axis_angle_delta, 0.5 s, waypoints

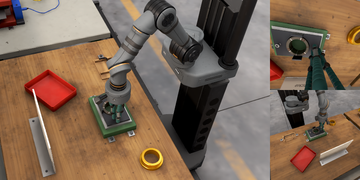R 480 202 68, -1 0 -100, -79 61 1, 12. Base. Camera 820 1041 1209, -30 -61 -73, -92 38 6

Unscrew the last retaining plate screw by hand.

position: 0.1 -0.1 0.1; rotation: 0.00 0.00 1.00 64.2; gripper: 0.7
base: 0.0 0.0 0.0
